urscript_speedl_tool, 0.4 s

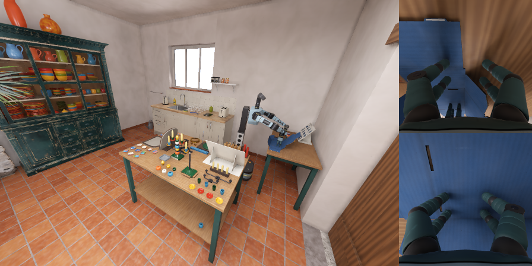R 1273 940 1820, 0 100 0, 53 0 85, 57, tips 18 -36 131, 19 37 131, -19 36 131, -19 -36 131. L 1448 933 2016, -15 97 -22, 85 1 -53, 56, tips 19 37 131, 19 -36 131, -19 -36 131, -19 36 131. Base. Camera 958, 2 40 92, 100 -5 0

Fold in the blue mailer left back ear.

speedl(in_tool([0.001, 0.001, -0.001, 0.00, 0.00, 0.00]), a=5) # right
rq_move(120) # right
set_thumb([0.000, 0.000, 0.000]) # right
set_index([0.000, 0.000, 0.000]) # right
set_middle([0.000, 0.000, 0.000]) # right
set_ring([0.000, 0.000, 0.000]) # right
speedl(in_tool([-0.110, -0.145, -0.034, 0.00, 0.00, 0.00]), a=5) # left
rq_move(127) # left
set_thumb([0.000, 0.000, 0.000]) # left
set_index([0.000, 0.000, 0.000]) # left
set_middle([0.000, 0.000, 0.000]) # left
set_ring([0.000, 0.000, 0.000]) # left
set_base([0.000, 0.000, 0.000])
